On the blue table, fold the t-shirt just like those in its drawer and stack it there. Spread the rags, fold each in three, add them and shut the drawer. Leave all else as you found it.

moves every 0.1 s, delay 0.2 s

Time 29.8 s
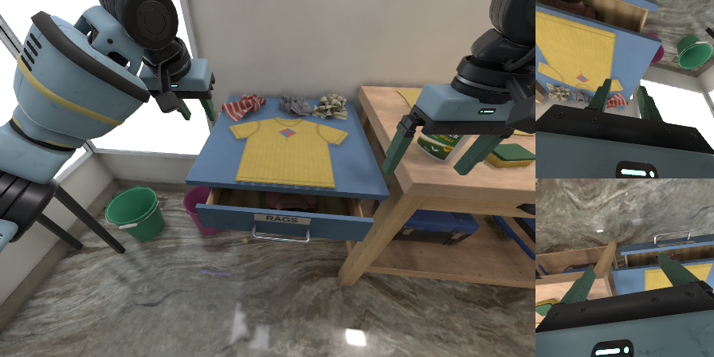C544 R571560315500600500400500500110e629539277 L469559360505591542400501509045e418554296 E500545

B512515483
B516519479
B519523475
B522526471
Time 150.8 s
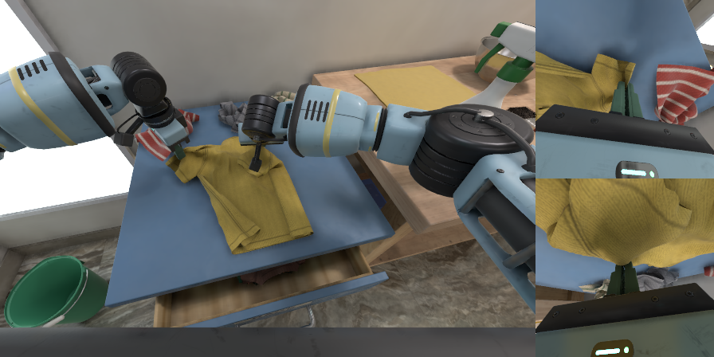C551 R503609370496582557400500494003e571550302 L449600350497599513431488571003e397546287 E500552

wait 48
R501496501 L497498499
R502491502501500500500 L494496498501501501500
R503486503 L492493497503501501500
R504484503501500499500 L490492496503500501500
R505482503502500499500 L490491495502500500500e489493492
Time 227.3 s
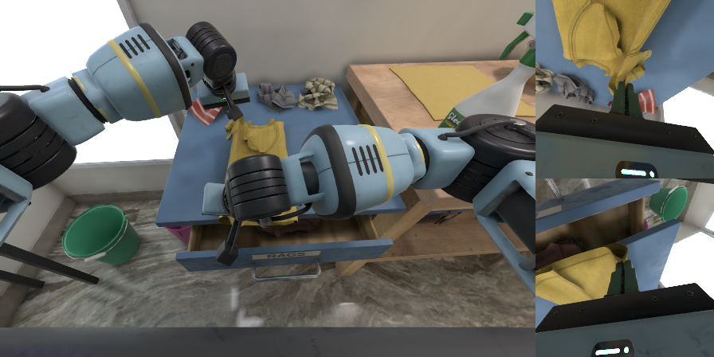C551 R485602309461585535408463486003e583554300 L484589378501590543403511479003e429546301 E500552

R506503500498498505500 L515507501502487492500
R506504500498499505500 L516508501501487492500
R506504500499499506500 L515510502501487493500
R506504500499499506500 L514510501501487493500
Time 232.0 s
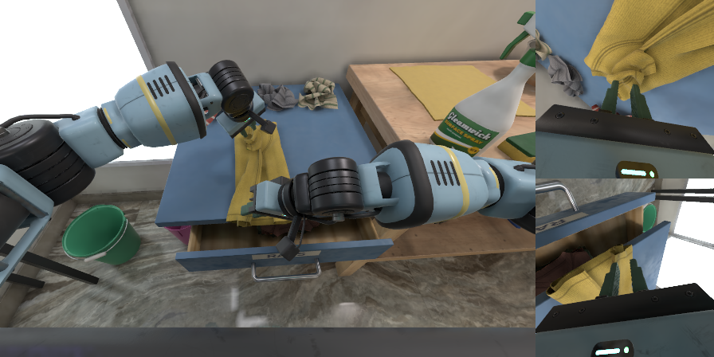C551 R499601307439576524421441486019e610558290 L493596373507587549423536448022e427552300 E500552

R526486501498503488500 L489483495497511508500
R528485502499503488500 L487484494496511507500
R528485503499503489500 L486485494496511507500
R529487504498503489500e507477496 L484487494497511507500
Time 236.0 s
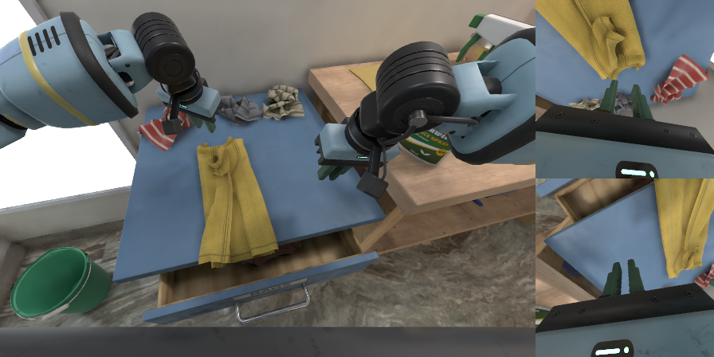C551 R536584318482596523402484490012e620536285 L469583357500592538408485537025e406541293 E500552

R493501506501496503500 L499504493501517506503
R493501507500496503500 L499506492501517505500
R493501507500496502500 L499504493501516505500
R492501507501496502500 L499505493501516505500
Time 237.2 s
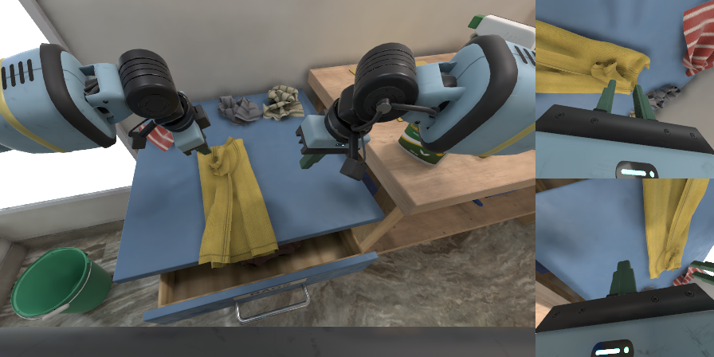C551 R526586328469593521407475474000e615541289 L468590348508590542467462587031e396542287 E500552

R492504508500499502500 L501507496506516505500
R491504509499500502500 L501507496506516505500
R491504509499500502500 L501507495506516505500
R491505509500500502500 L501508495506516505500
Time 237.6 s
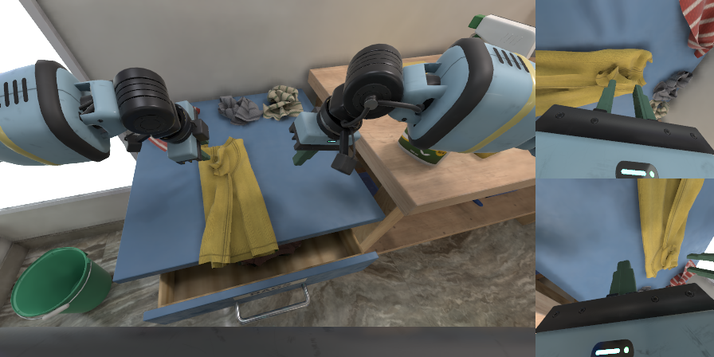C551 R522587331466592520408472473000e612542291 L469593346512587547492453588031e393543285 E500552

R491505509500500502500 L501509495506516505500
R490505510 L501509496506516505500
R491505510500500502500 L501508497506515505500
R493505508500499502500 L501506497505512504500e497500497
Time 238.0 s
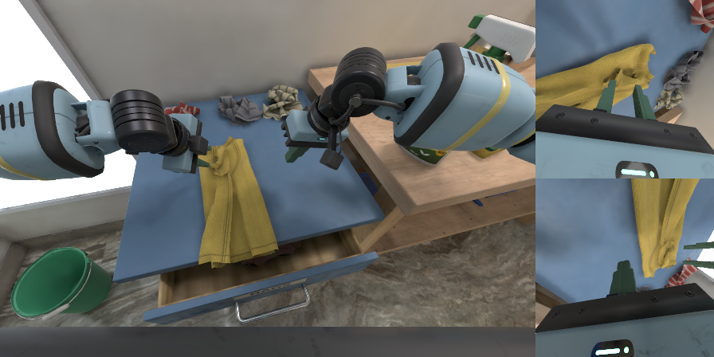C551 R519589335464591519409469473000e609544292 L469596344517584551513447584031e391545283 E500552

R495503505 L501505498503508503500e497498498
R497501502 L501502499502504501500
hold
hold
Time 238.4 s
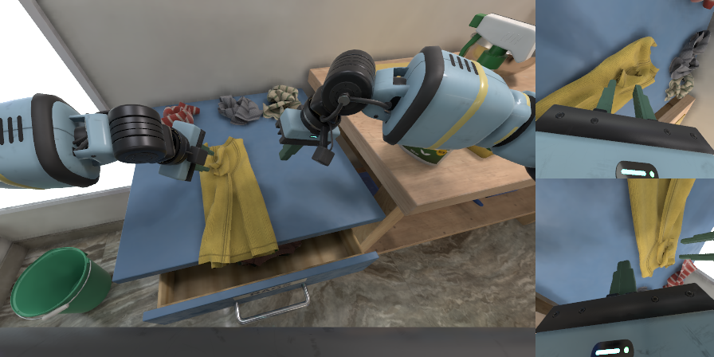C551 R516590337462591519409468472000e606545294 L469598343521582554529443576031e389545281 E500552

hold
L501503501
L503506503
L504508504
L504509504
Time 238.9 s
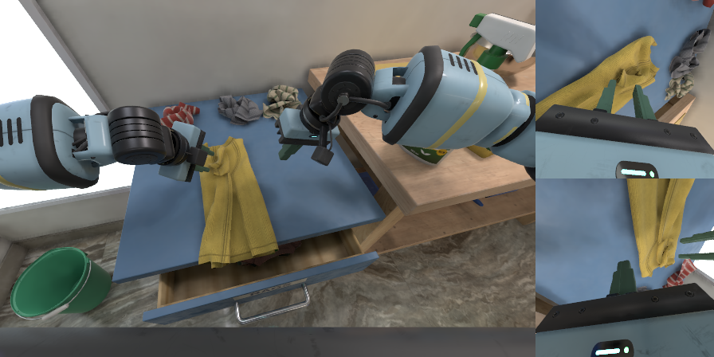C551 R516590337462591519409468472000e606545294 L470599343521582554529442576031e389546281 E500552

L503509503
L502508503
L502507503
L501507503
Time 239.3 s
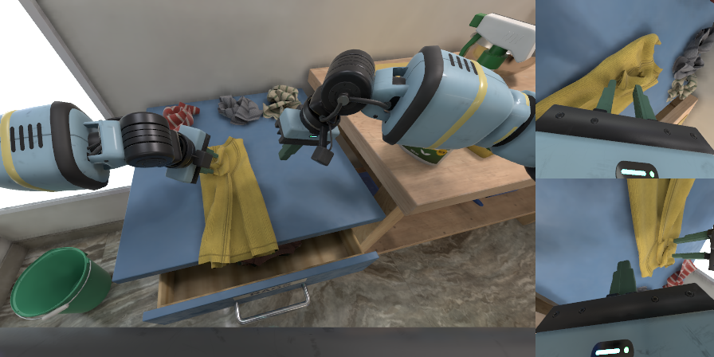C551 R516590337462591519409468472000e606545294 L471602344521582554529443576031e390547283 E500552

L501505503
L501504503
L501503504500500500497
L502502505500500500508
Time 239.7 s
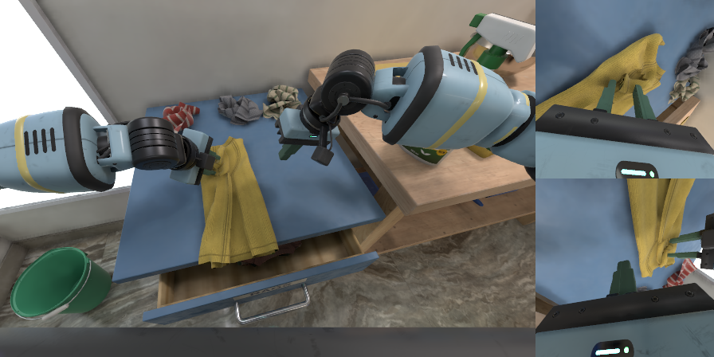C551 R516590337462591519409468472000e606545294 L472605346521582554529442576031e392549283 E500552

L502501504
L502500503
hold
L500500501
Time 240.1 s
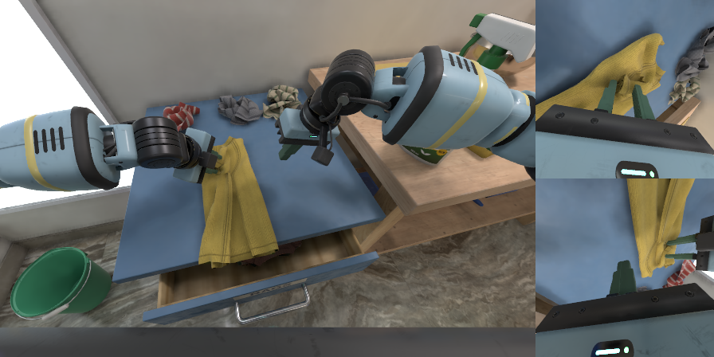C551 R516590337462591519409468472000e606545294 L472606348521582554529443576029e393549284 E500552

hold
hold
L500501500500500500494
L500502500500500500490
L500502499
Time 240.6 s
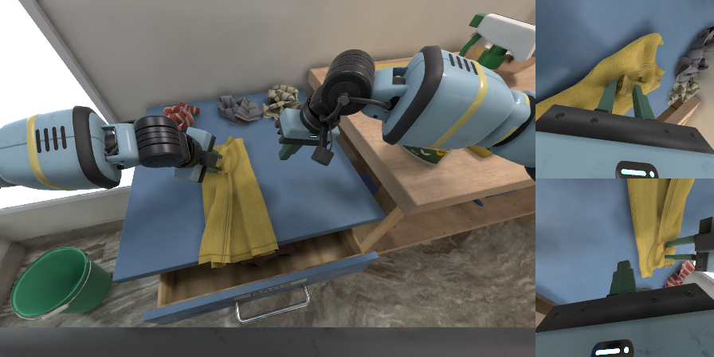C551 R516590337462591519409468472000e606545294 L473606348521582554529443576023e393549284 E500552

L500502499500500500493
L499502499
L499502500500500500494
L500502499500500500494
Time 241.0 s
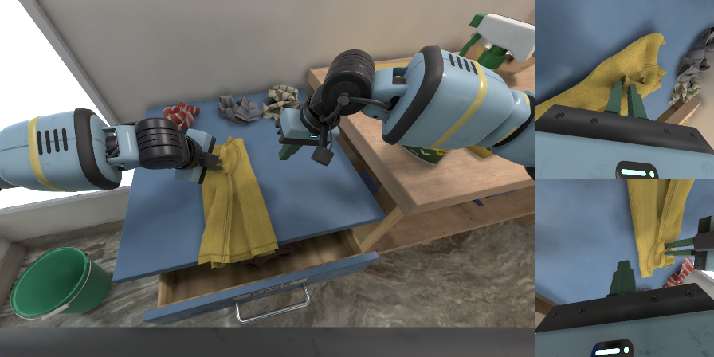C551 R516590337462591519409468472000e606545294 L472607348521582554529443576012e393550284 E500552

L500503499
hold
hold
hold
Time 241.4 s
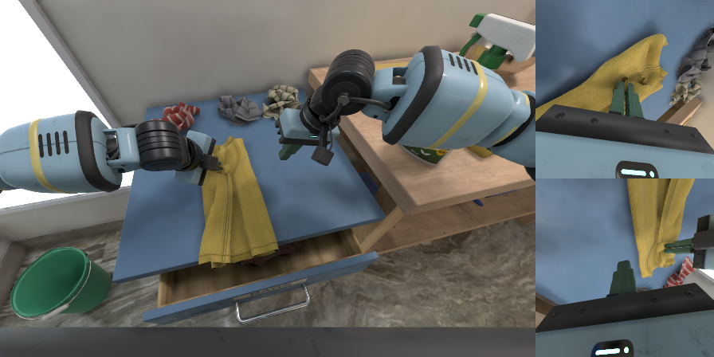C551 R516590337462591519409468472000e606545294 L472608347521582554529442576004e393550284 E500552

R499500501 L498497500498497499500
R499500502 L497493500496493497500
R497501503 L495488501494489494500
R496501504 L494486502492487493500
R495501504 L493486502492486492500
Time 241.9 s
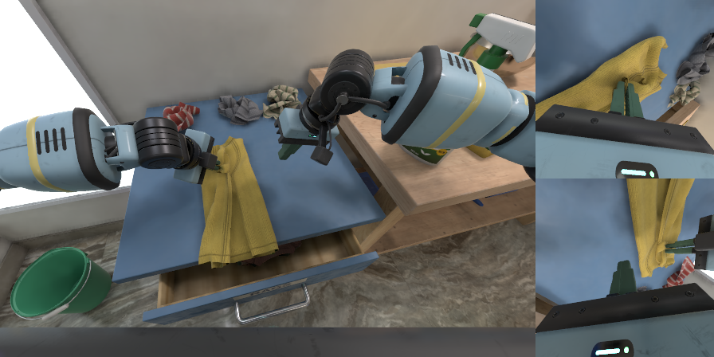C551 R516590338462591519409468472000e605545294 L472606347520583552522445580004e392549284 E500552

R495501504 L493486501492486492500e498492499
R494502505e493497503 L492487501492486493500
R493502505 L492488501492486493500
R493502505 L492491501492485493500
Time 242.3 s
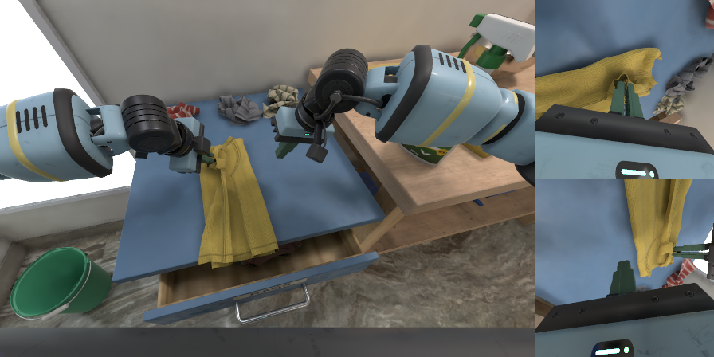C551 R513591340462591519409468472000e603545295 L468600348520587546498454589004e391546283 E500552

R492503506 L491492501492485493500
R490503507 L491492501492485492500
R489503508 L490493501492485493500
R487505508 L489493501493485493500
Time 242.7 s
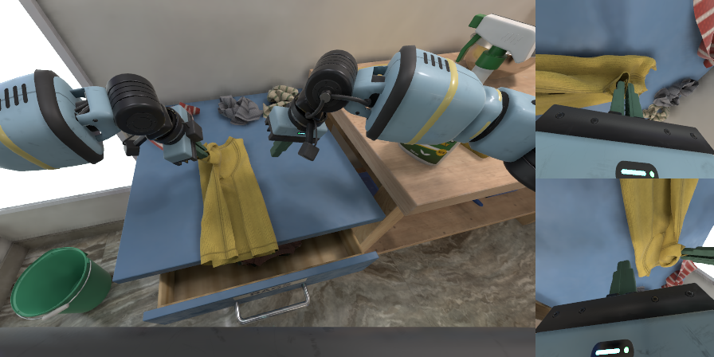C551 R511592342462591519409468472000e600545296 L465596348520589540477464591004e391546283 E500552

R486506509 L489493500493485493500
R485506509 L488494500493485493500
R485506510 L488495501493485493500
R486507510 L489495501493485493500
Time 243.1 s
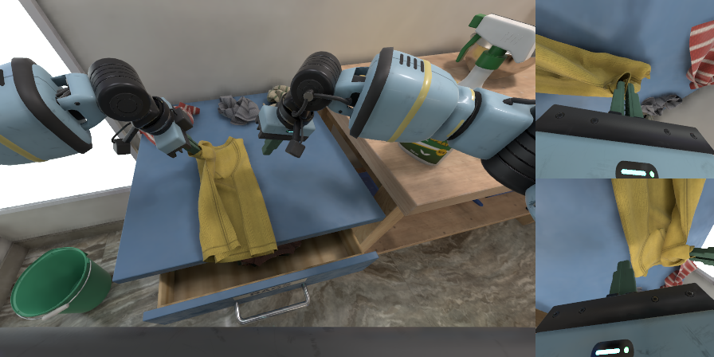C551 R504594346462591519409468472000e592547299 L460593349521591534451480585004e388545281 E500552

R486507509 L489495500492485493500
R486506509 L489495500492485493500e495497495
R487506508 L489495500493485493500e495497495
R489506507 L489496500493485493500e495498495
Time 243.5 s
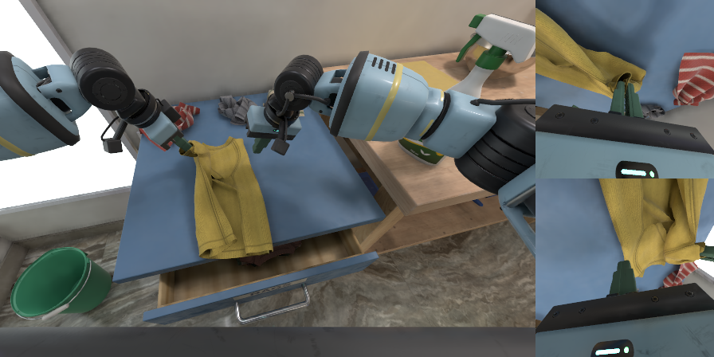C551 R498597350462591519409468472000e584548300 L455591349524593529432495573004e386545279 E500552

R490507506 L490497500493485493500e495500495
R491506507 L490496500494485493500e494499494
R492506506 L491497500494485494500
R492505506 L491496500494484494500
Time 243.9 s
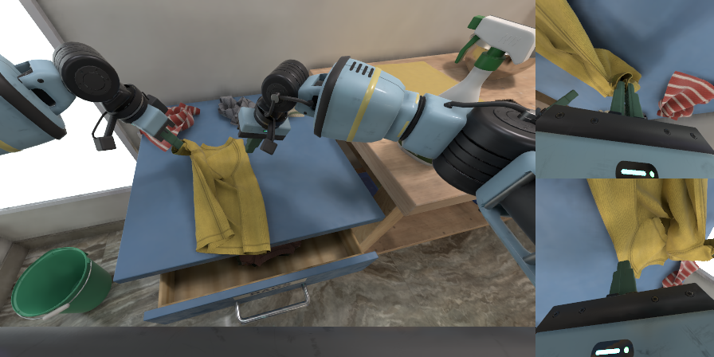C551 R494600353462591519409468472000e580549301 L451590349527593526419508558004e385545278 E500552

R493505505 L491496500494484494500
R493505505 L491497500494484494500
R493505505 L491498500494484494500
R493506505 L491498499493484494500
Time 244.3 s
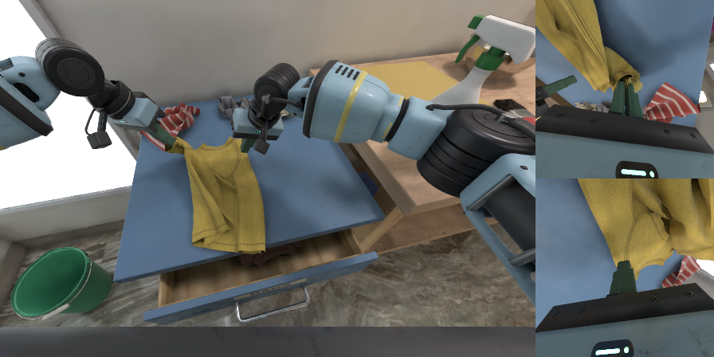C551 R491602355462591519410468472000e575551301 L447588349530592524409520536004e383545275 E500552

R494506505 L491497499494484493500
R495506505 L492497500494484493500
R495505504 L492498499494485494500
R495505503 L492499499494485494500
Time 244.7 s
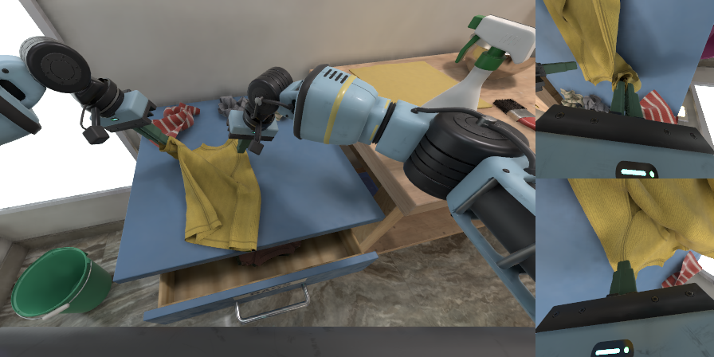C551 R488605358462591519409468472000e569552301 L443587348534591524406533508004e380546273 E500552

R496505503 L492499500494485494500
R497504502 L494499500495487495500e497497497
R499503502 L496499500497491497500
L498499500
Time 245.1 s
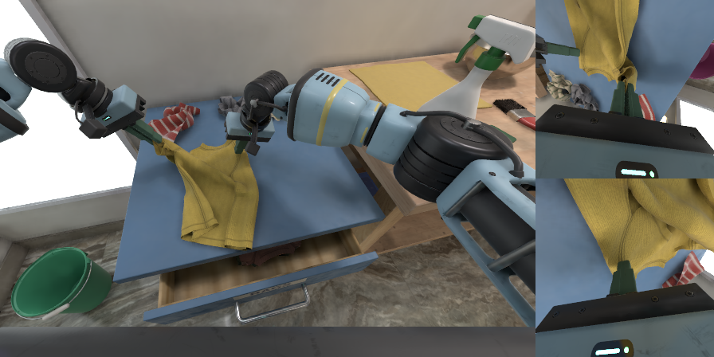C551 R485607359462591519410468472000e567553301 L440586348537590523410541484004e379545271 E500552

L499499500
hold
hold
hold
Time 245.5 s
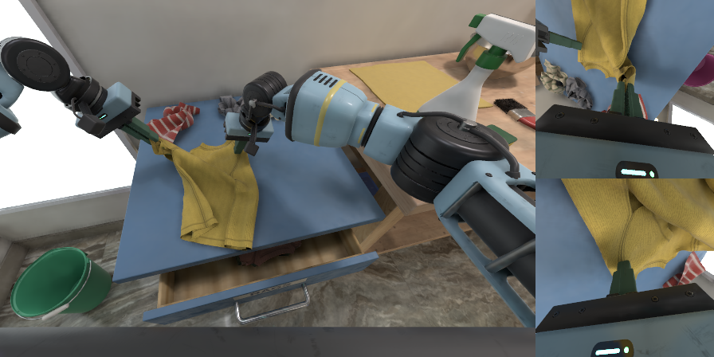C551 R485607359462591519410468472000e566553301 L439586348537590524412542479004e378545270 E500552

R500502500
R500504500
R500505500
R500505500
R500506500
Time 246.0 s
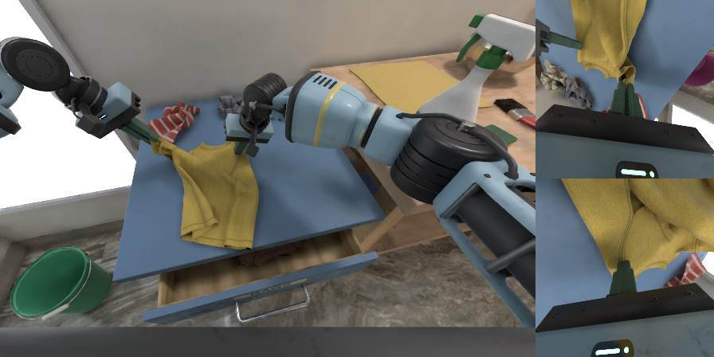C551 R485608359462591519409468472000e566554301 L439586348537590524412542479004e378545270 E500552

R500506500
R500506500
R500506500
R500506500
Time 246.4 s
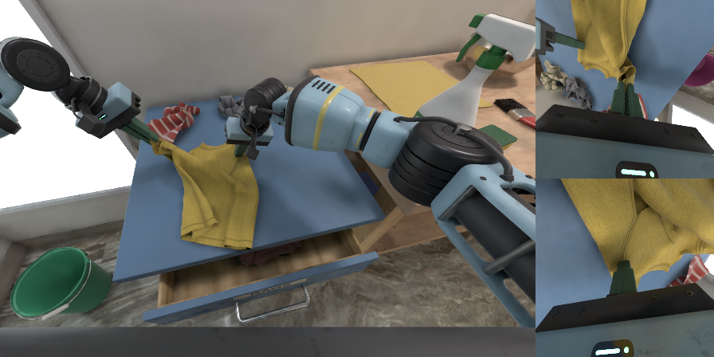C551 R485611359462591519410468472000e566555301 L439586348537590524412542479004e378545270 E500552

R500500500
hold
hold
hold
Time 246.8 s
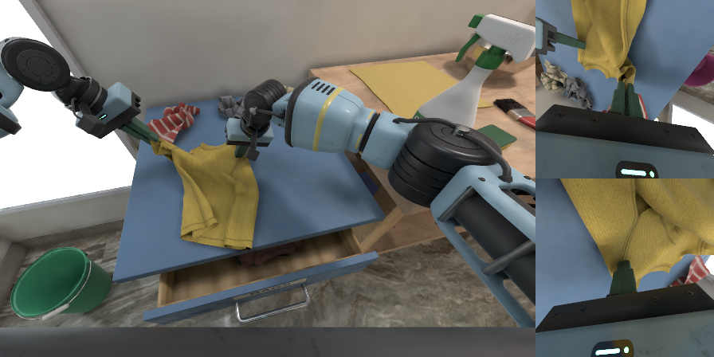C551 R485611360462591519410468472000e566555301 L439586348537590524412542479004e378545270 E500552

hold
hold
L500502497
L500504494501499499500
L499506491502499498500
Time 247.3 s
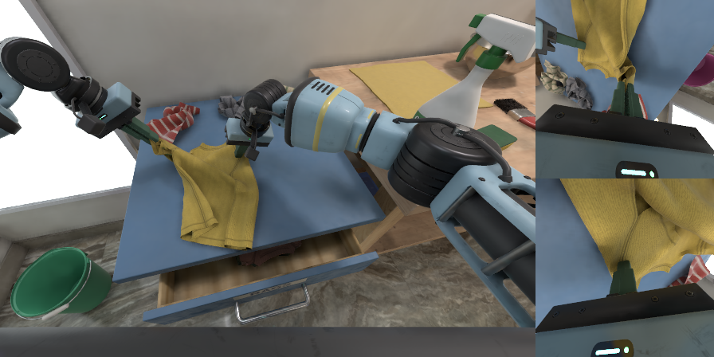C551 R485611359462591519409468472000e566555301 L439586348537590524412542479004e378545270 E500552

L499507489502499498500
L499507488502499498500
L499507488502499498500
L499507488502499498500
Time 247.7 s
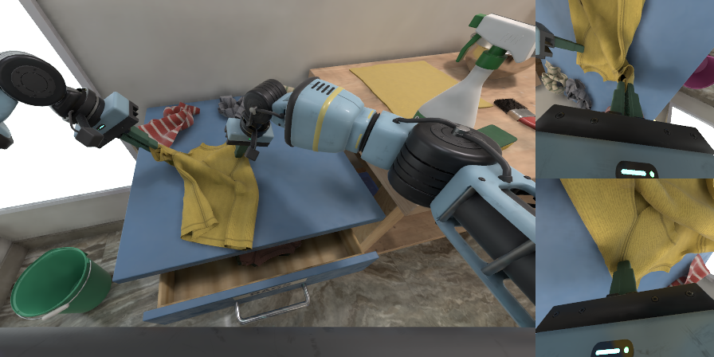C551 R485611360462591519410468472000e566555301 L439589343539588527413545479004e374546265 E500552

L499507488502499498500
L500507488502499498500
L500508488502499498500
L499506491
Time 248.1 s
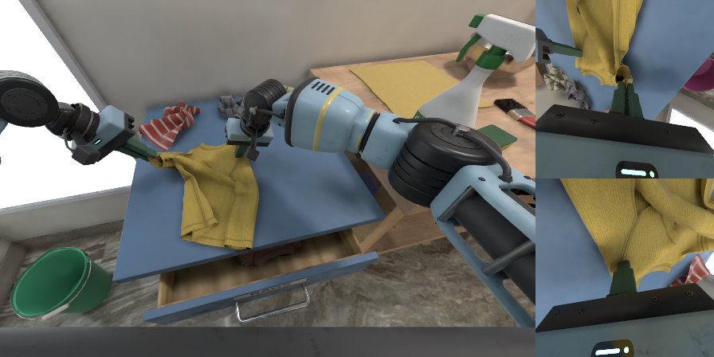C551 R485611360462591519410468472000e566555301 L438592338541586530415548479004e371547259 E500552

L499504494501500499500
L500502497500500499500
hold
L500500500
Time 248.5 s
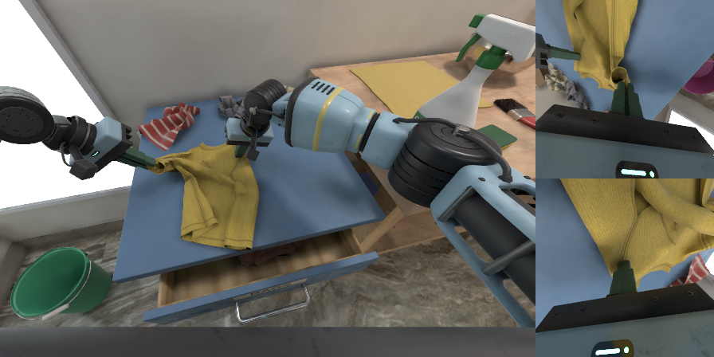C551 R485611360462591519410468472000e566555301 L438594335542585532416550479004e369548256 E500552

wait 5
R500499499
R500491497
R500481495499500500500
R499473490
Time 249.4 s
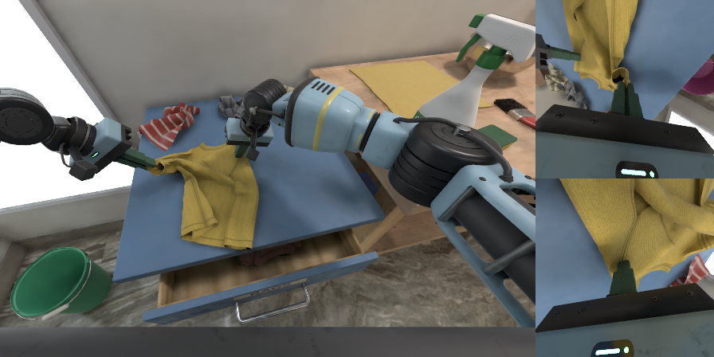C551 R485610359462591519409468472000e567555301 L438594335543585532416550479004e369548255 E500552

R498472486
R496480482500501500500
R494490478501501499500
R491496473
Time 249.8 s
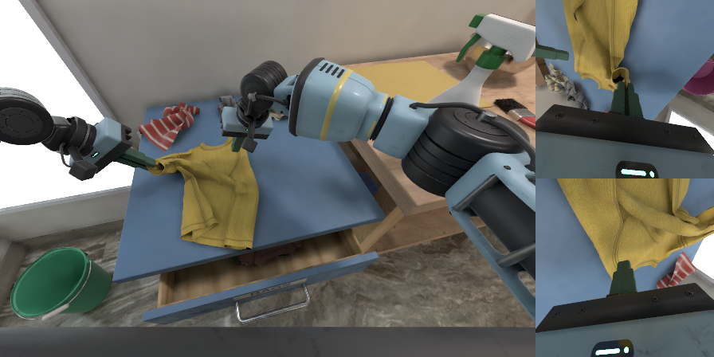C551 R485600354462591518409468473000e569550302 L438594335543585532416550479004e369548255 E500552

R488497470501500499500
R486497467501500499500
R485497464502500499500
R484498462
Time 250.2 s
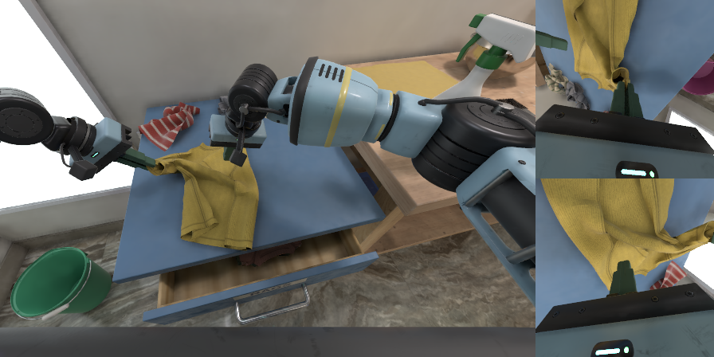C551 R480598341464591521409469473000e572547302 L438594335543585532416550479004e369548255 E500552

R483499462501501499500
R483499463501501499500
R483499465501500499500
R485501467501500499500
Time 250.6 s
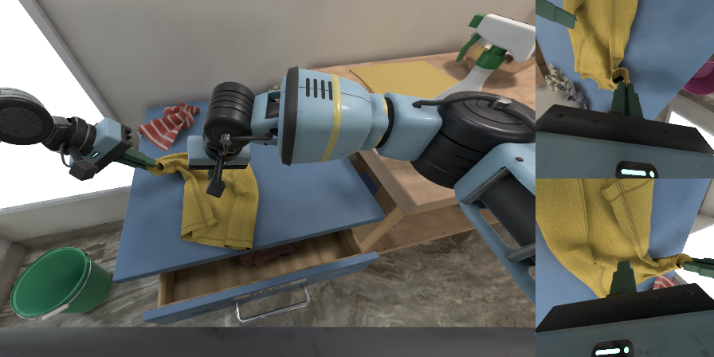C551 R473597325465591523408471473000e568545302 L438594335543585532416550479004e369548255 E500552

R485504469
R487512472
R488519474500500500500
R490520479
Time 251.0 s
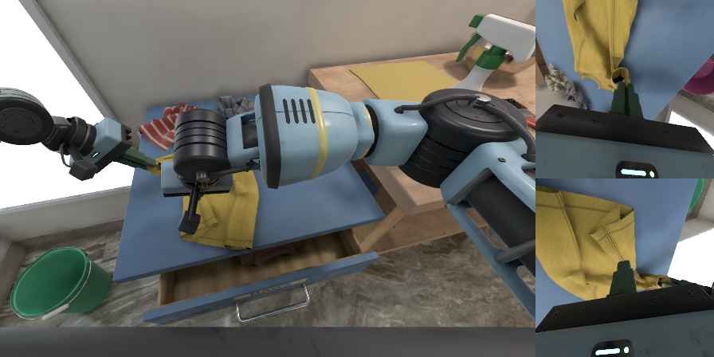C551 R467599311466591524408472473000e562546302 L438594335543585532416550479004e369548255 E500552

R493514487
R497508493
hold
hold
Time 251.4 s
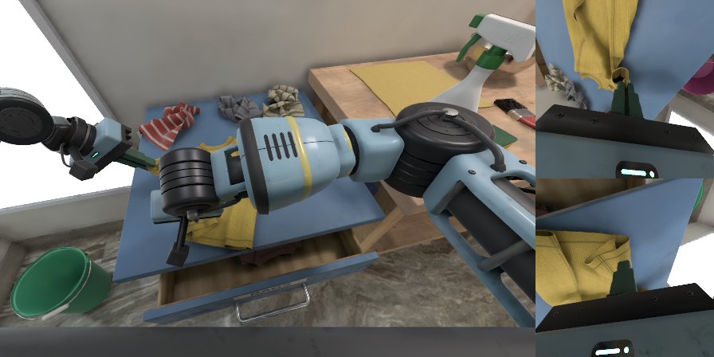C551 R463605305466591524408472473000e559549301 L438594335543585532416550479004e369548255 E500552

hold
R500501500
R500503500
R500505500
R500506500
R500506500
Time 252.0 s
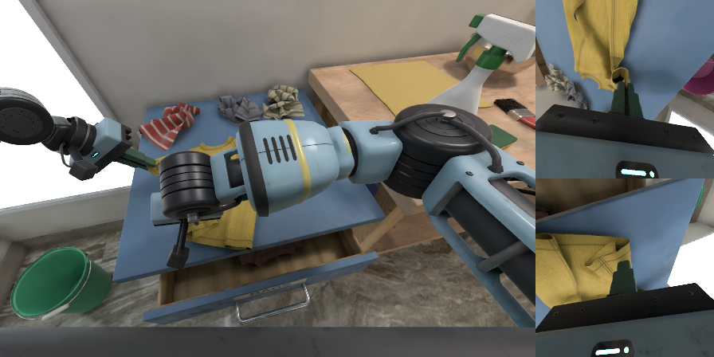C551 R463606305466591524408472473000e559550301 L438594335543585532416550479004e369548255 E500552

R500505500
R500505500
R500506500
R500506500
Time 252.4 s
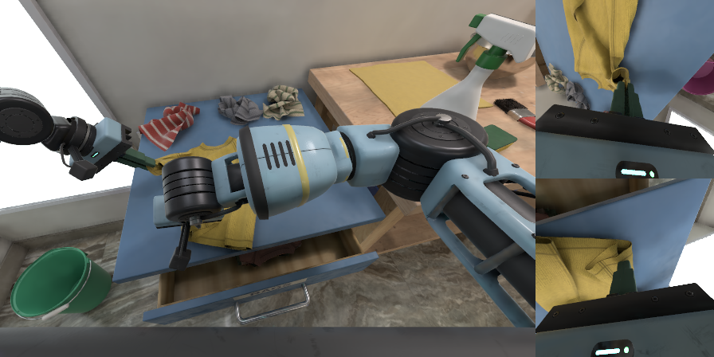C551 R463608305466591524408472473000e558551301 L438594335543585532416550479004e369548255 E500552

R500505500
R500505500
R500505500
R500506500
